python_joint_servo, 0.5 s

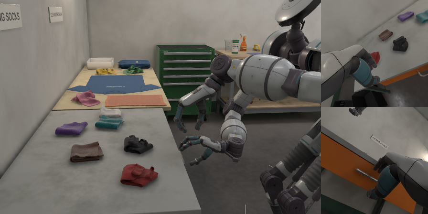R joints 50 32 -74 112 -69 -74 96, 626 -4 717, 85 -1 -53, 53 0 85, 80, tips 21 8 153, 30 108 155, 6 108 155. L joints 119 66 -88 125 56 -75 67, 684 259 975, 0 0 -100, -100 -7 0, 34, tips 21 -31 153, 30 -85 154, 6 -85 155. Torso joints 395. Base. Camera 947 1321 1394, -13 -94 -30, -99 13 1
right.servo_j([0.871, 0.560, -1.294, 1.947, -1.201, -1.288, 1.667])
right.gripper.move(0.080)
right.move_thumb(0.021, 0.008, 0.153)
right.move_index(0.030, 0.108, 0.155)
right.move_middle(0.006, 0.108, 0.155)
left.servo_j([2.077, 1.144, -1.540, 2.178, 0.981, -1.310, 1.174])
left.gripper.move(0.034)
left.move_thumb(0.021, -0.031, 0.153)
left.move_index(0.030, -0.085, 0.154)
left.move_middle(0.006, -0.085, 0.155)
torso.move(0.395)
base.move(0.000, 0.000, 0.000)

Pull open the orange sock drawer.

right.servo_j([0.872, 0.559, -1.293, 1.944, -1.199, -1.286, 1.665])
right.gripper.move(0.090)
right.move_thumb(0.021, 0.002, 0.153)
right.move_index(0.030, 0.113, 0.155)
right.move_middle(0.006, 0.113, 0.155)
left.move_thumb(0.022, -0.031, 0.153)
